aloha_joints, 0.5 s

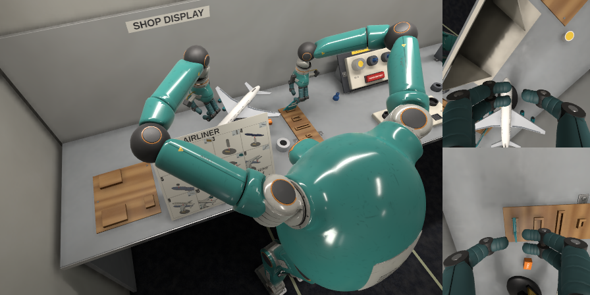R joints 111 68 -108 100 -72 67 57, 482 -251 89, 0 1 -100, -99 17 0, 19, tips 0 -20 129, 12 16 130, -12 16 130. L joints 111 70 -80 99 -70 94 79, 463 216 242, 0 0 -100, 90 43 0, 14, tips 0 16 129, 12 -15 130, -12 -15 130. Torso joints 474. Base. Camera -160 471 930, 54 -28 -80, -49 -87 -3
[1.940, 1.216, -1.390, 1.721, -1.214, 1.645, 1.377, 0.11, 0.000, 0.016, 0.129, 0.012, -0.015, 0.130, -0.012, -0.015, 0.130, 1.946, 1.191, -1.882, 1.741, -1.265, 1.172, 0.987, 0.15, 0.000, -0.020, 0.129, 0.012, 0.016, 0.130, -0.012, 0.016, 0.130, 0.474, 0.000, 0.000, 0.000]

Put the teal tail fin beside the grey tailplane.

[1.940, 1.216, -1.390, 1.721, -1.214, 1.645, 1.376, 0.11, 0.000, 0.016, 0.129, 0.012, -0.015, 0.130, -0.012, -0.015, 0.130, 1.875, 1.164, -1.895, 1.725, -1.313, 1.106, 0.985, 0.13, 0.000, -0.017, 0.129, 0.012, 0.017, 0.130, -0.012, 0.017, 0.130, 0.474, 0.000, 0.000, 0.000]
